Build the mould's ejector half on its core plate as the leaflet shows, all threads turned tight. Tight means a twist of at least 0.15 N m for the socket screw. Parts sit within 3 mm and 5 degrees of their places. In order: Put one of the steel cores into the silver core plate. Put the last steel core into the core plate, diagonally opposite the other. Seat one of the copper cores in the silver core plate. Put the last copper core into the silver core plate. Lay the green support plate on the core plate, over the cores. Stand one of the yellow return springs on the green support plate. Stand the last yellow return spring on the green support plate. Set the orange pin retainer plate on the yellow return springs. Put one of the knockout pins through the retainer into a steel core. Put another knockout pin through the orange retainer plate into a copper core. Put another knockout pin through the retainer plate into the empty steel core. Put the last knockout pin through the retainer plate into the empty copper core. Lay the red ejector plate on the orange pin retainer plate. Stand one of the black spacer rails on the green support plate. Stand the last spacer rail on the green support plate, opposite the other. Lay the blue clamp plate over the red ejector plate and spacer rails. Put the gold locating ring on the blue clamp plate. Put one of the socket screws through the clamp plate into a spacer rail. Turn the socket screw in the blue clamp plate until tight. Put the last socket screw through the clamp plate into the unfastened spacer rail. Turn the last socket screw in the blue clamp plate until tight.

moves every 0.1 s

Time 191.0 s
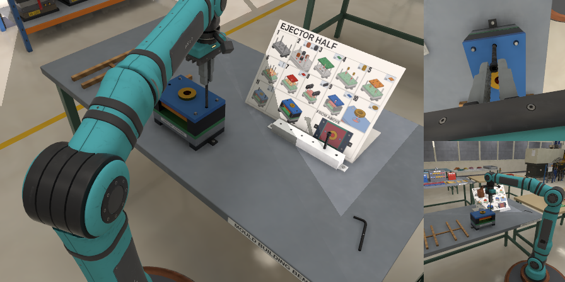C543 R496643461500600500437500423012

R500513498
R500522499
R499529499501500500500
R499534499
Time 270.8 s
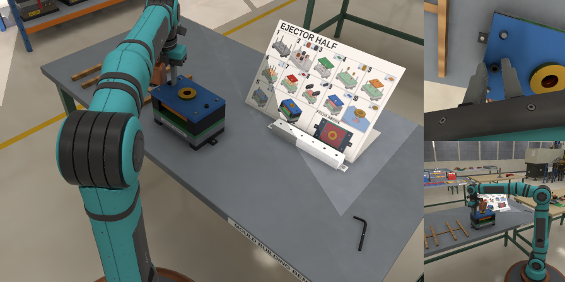C543 R466665490500600500596500472021

R500499498500523500479
R500499498500546500500
R500498498500565500500
R499498499500571500500
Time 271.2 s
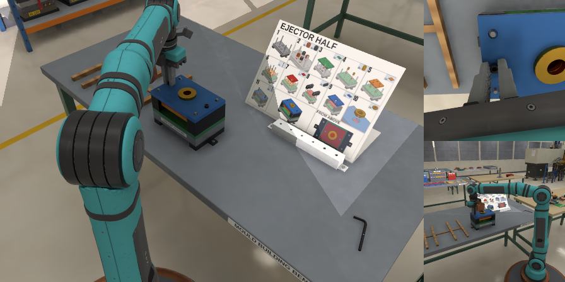C543 R466665490500600500584500445012

R499498499500573500500
R499499499500574500500
R499499499501574500500
R499499499501574500500
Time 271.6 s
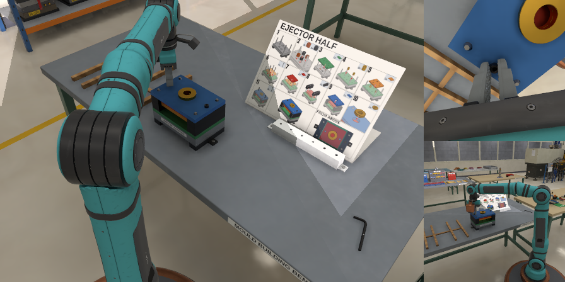C543 R466665490500600499506499400012

R499499499501573500500
R499499499501573500500
R499499499501574500500
R499499499501574500500
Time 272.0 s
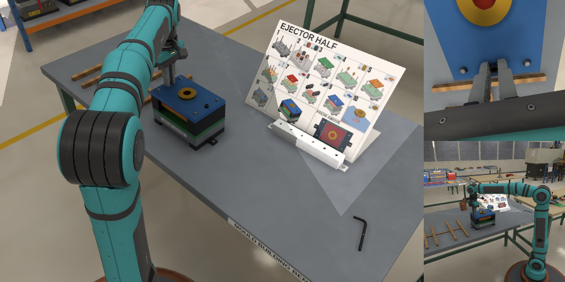C543 R466665490500600499430499428012

R499499499501574500500
R499499500501573500500
R499499500501573500500
R499499500501574499500
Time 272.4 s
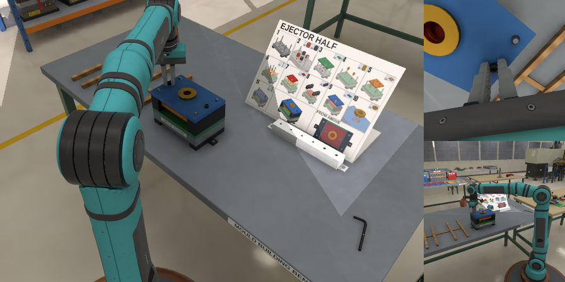C543 R466665490500600499400500504012

R500499500500574499500
R500499500500574499500
R500499499500574500500
R500499499501573500500
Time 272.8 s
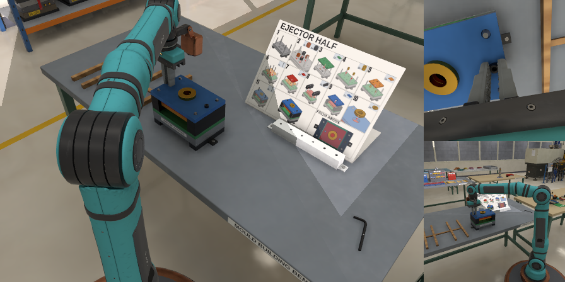C543 R466665490500600499436500577012

R500499499501573499500
R500499499500573499500
R500499499500574500500
R500499499500574500500
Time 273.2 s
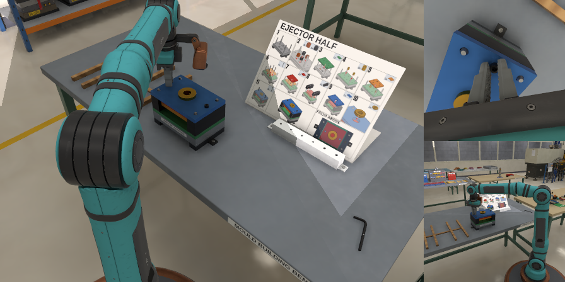C543 R466665490500600500503500600012

R500499499500574500500
R500499499500574500500
R500499499500574500500
R500499499500570500500
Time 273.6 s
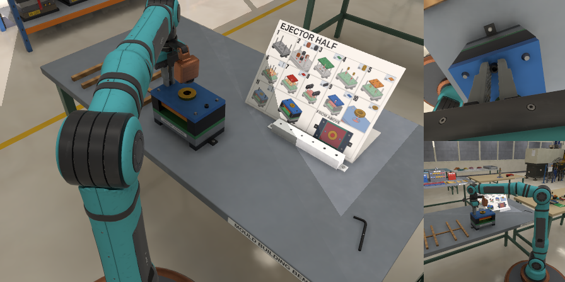C543 R466665490500600500583500556012

R500499499500550500500
R500499499500528500500
hold
hold
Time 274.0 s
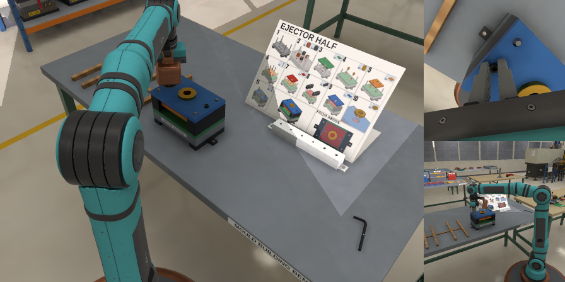C543 R466665490500600500599500515012

hold
hold
R500499499500477500510
R500499499500454500509
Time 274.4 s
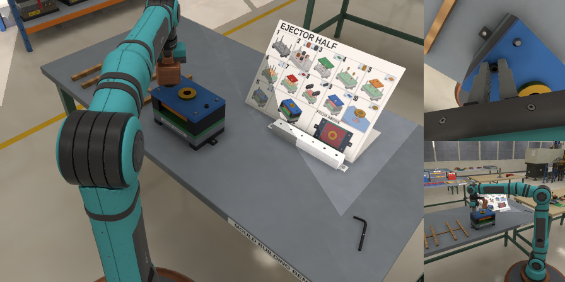C543 R466665490500600500598500519021

R499498499500435500500
R499498498500429500500
R499498498500427500500
R500499498500427500500
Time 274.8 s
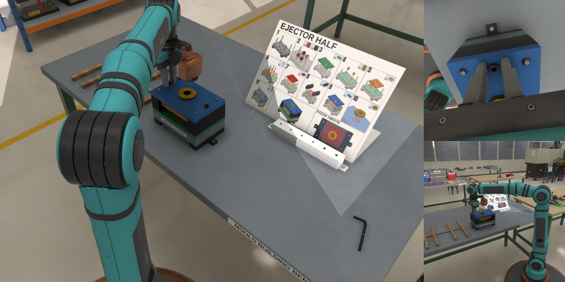C543 R466665490500600500566500575021

R500499499500427500500
R500498499501427500500
R499498499501427500500
R499498498501427500500
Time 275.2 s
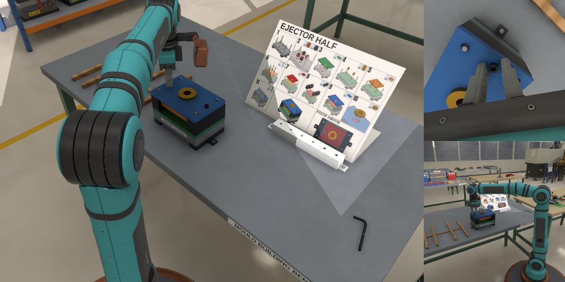C543 R466665490500600500479500598021

R499499498500427500500
R500499498500426500500
R500499499500426500500
R500498499500427500500
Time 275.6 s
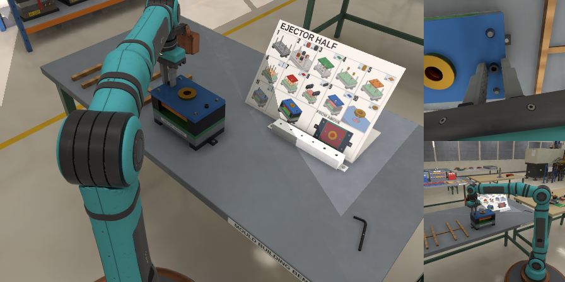C543 R466665490500600500419500559021

R500498499500427500500
R500498499500427501500
R500499498500427501500
R500499498500427501500
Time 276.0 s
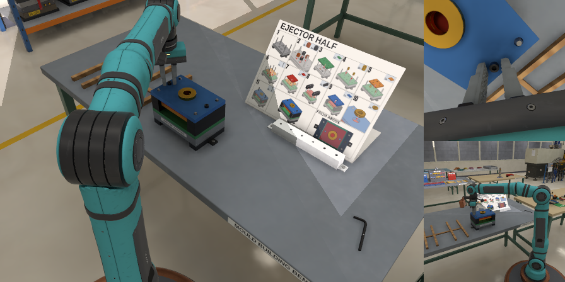C543 R466665490500600499405500470021

R500499498501427500500
R499498499501427500500
R499498499500427500500
R499499499500427500500
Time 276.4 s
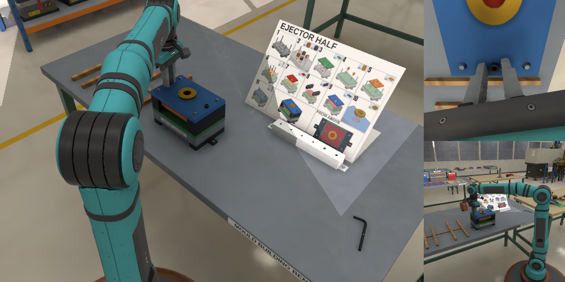C543 R466665490500600500448500414021

R500499499499427500500
R500499499500427500500
R500498499500427500500
R500499499500430500500
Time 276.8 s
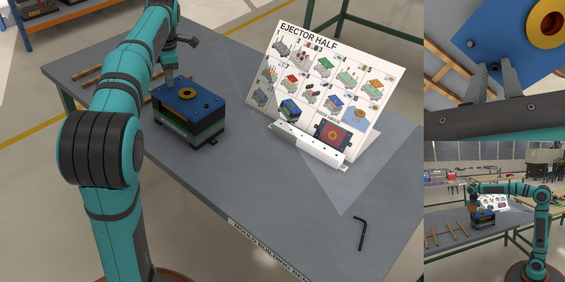C543 R466665490500600500528500404021

R500499498500449500500
hold
hold
R499498499
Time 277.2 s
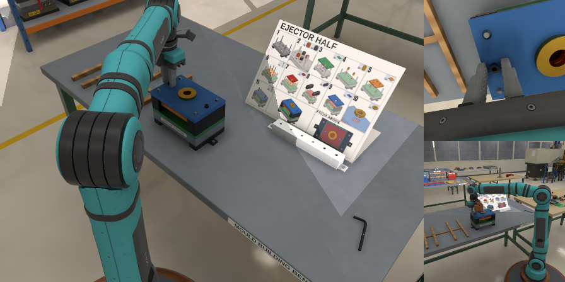C543 R466665490500600500574500433021

hold
hold
hold
R500499499500521500479
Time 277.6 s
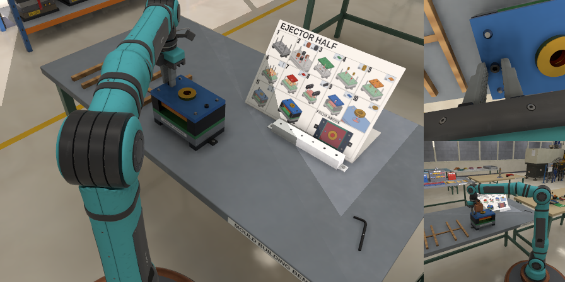C543 R466665490500600500574500433021

R500499499500542500500
R500499499500560500500
R500498498500566500500
R500498498500567500500
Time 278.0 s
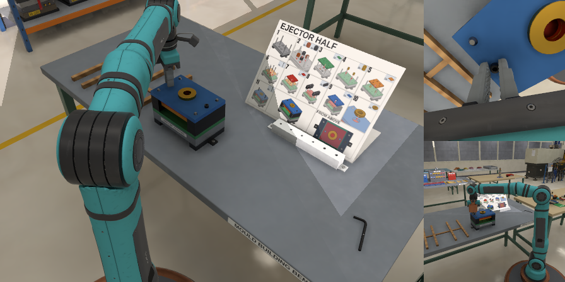C543 R466665490500600500537500407014

R499498499501567500500
R499498499501567500500
R499498499501568500500
R500498500501568500500
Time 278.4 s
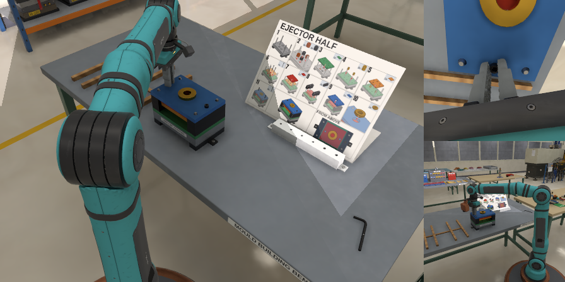C543 R466665490500600499454500411012

R500498500501568500500
R500498500501568500500
R500498500501568500500
R500499500501568500500
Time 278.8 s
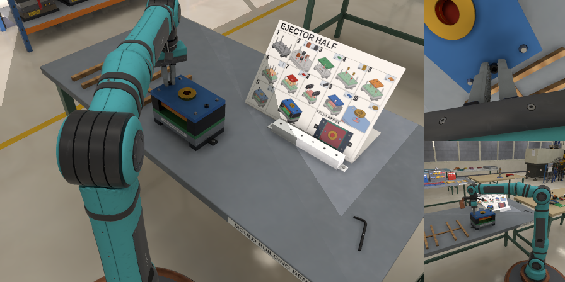C543 R466665490500600500405499469012

R500499500500567499500
R500499499500567499500
R500499499500568499500
R500499499501568499500
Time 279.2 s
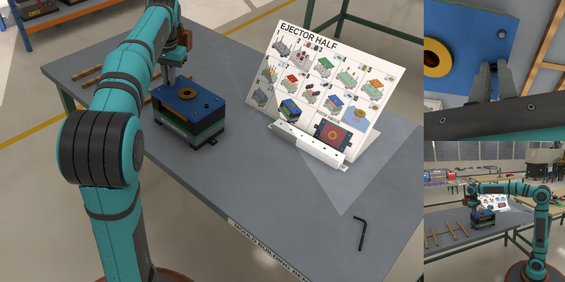C543 R466665490499600499410500543012

R500499499501568499500
R500499499500568499500
R500499499500568500500
R500499499500567500500
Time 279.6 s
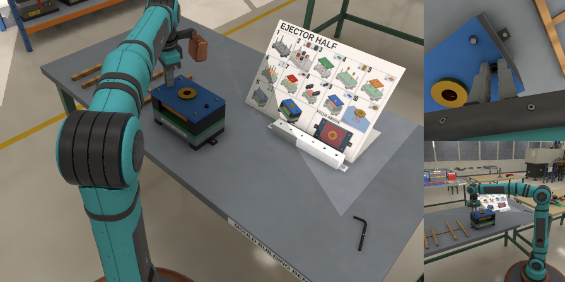C543 R466665490500600500466500594012

R500499499500567500500
R500499499500567500500
R500499499500564500500
R500499499500547500500
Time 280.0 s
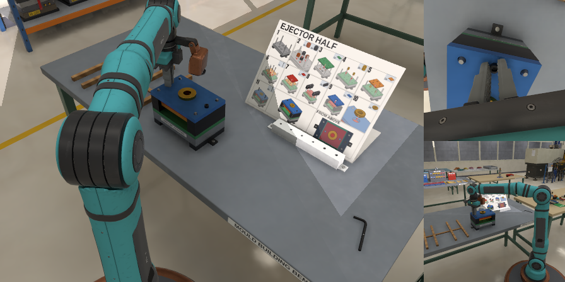C543 R466665490500600500539500592012

hold
hold
hold
hold
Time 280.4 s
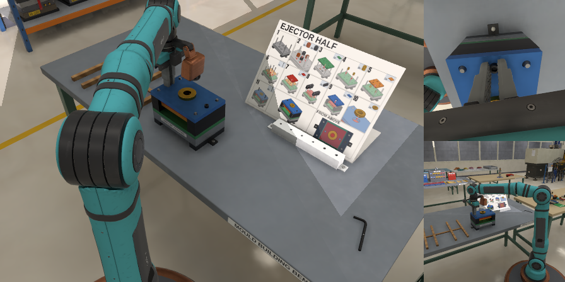C543 R466665490500600500559500581012

hold
R500499498500520500500
R500499498500539500500
R500499499500555500500
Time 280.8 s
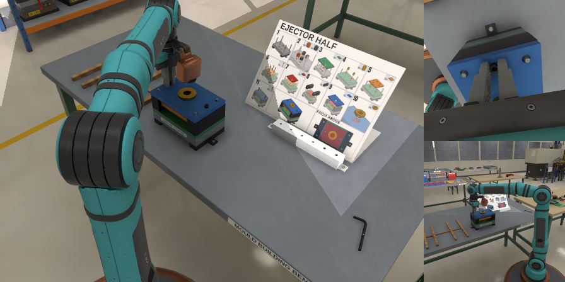C543 R466665490500600500577500564012

R500499499500557500500
R499498499500542500500
R500498499500524500500
hold
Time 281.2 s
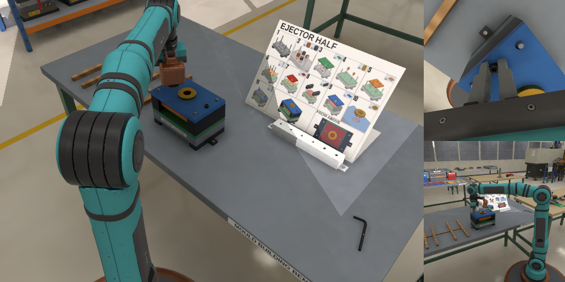C543 R466665490500600500597500526012

hold
hold
hold
R500498498500500500510
hold
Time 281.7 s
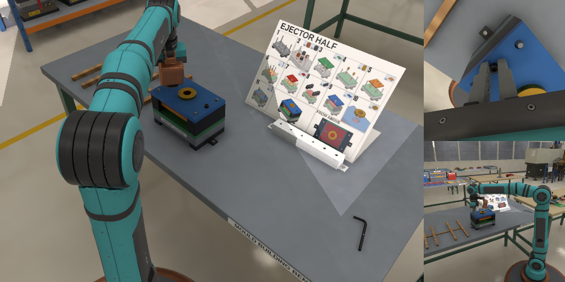C543 R466665490500600500597500523016

hold
R499499499
hold
hold
hold
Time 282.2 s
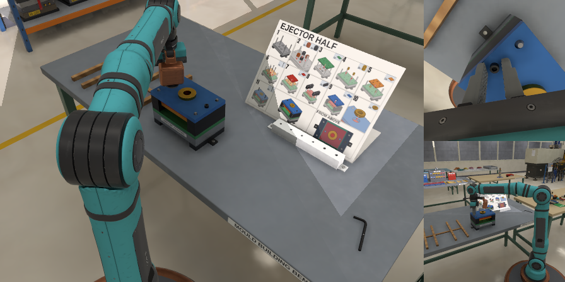C543 R466665490500600500597500523022

R497486496500500500528
R493473492
R485460483
R476455474
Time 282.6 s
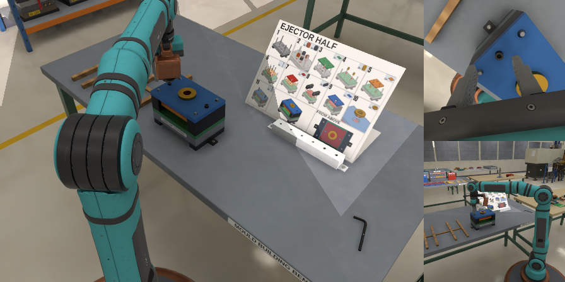C543 R463657487500600500597500523050

R471453469
R470454468
R475462472
R481471479
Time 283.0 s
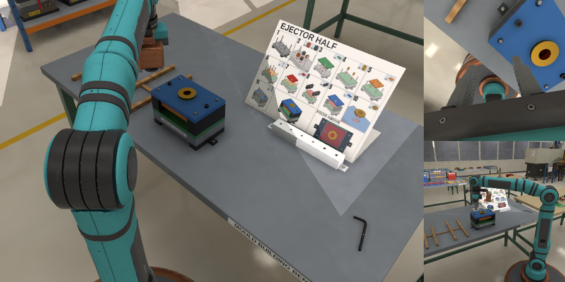C543 R454643477500600500597500523050

R488482487
R494491493
hold
hold
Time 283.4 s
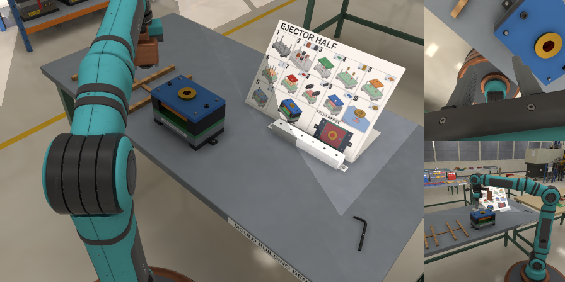C543 R452640475500600500597500523050

hold
hold
hold
hold
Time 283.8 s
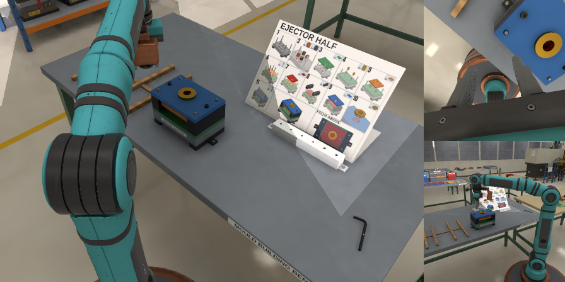C543 R452640475500600500597500523050

hold
hold
hold
hold
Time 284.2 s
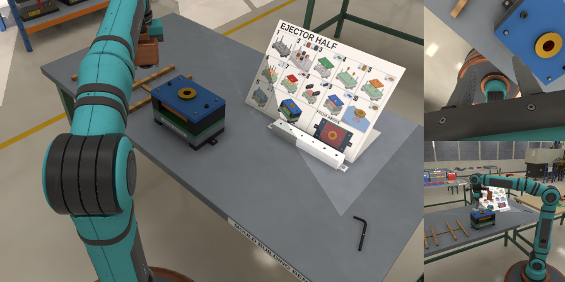C543 R452640475500600500597500523050

done
